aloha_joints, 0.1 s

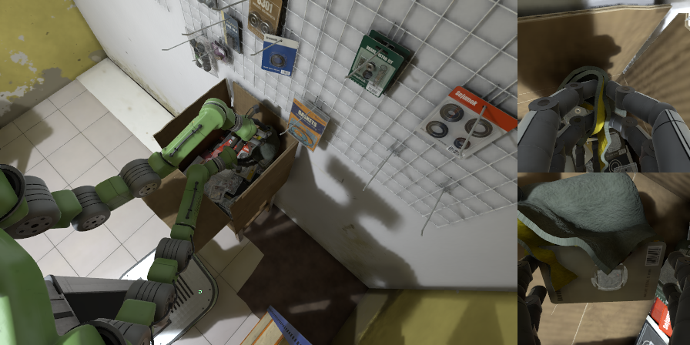R joints -40 31 7 47 88 52 48, 721 117 879, 97 -8 -21, -23 -39 -89, 126, tips 18 -73 147, 18 73 147, -18 73 147, -18 -73 147. L joints -3 22 48 45 46 -91 110, 753 80 989, 58 -34 -74, -28 -94 21, 1, tips 18 7 147, 18 -10 148, -18 -9 147, -18 9 147. Torso joints 671. Camera 369 -281 1913, 27 26 -93, 75 -66 3
[-0.061, 0.382, 0.845, 0.786, 0.795, -1.594, 1.928, 0.01, 0.018, 0.007, 0.147, 0.018, -0.010, 0.148, -0.018, -0.009, 0.147, -0.018, 0.009, 0.147, -0.703, 0.537, 0.116, 0.816, 1.528, 0.911, 0.844, 1.00, 0.018, -0.073, 0.147, 0.018, 0.073, 0.147, -0.018, 0.073, 0.147, -0.018, -0.073, 0.147, 0.671]

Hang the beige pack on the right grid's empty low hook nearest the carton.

[-0.060, 0.382, 0.845, 0.786, 0.795, -1.594, 1.927, 0.00, 0.018, -0.027, 0.124, 0.018, 0.037, 0.113, -0.018, 0.036, 0.112, -0.018, -0.036, 0.113, -0.699, 0.541, 0.114, 0.812, 1.530, 0.905, 0.845, 1.00, 0.018, -0.073, 0.147, 0.018, 0.073, 0.147, -0.018, 0.073, 0.147, -0.018, -0.073, 0.147, 0.671]
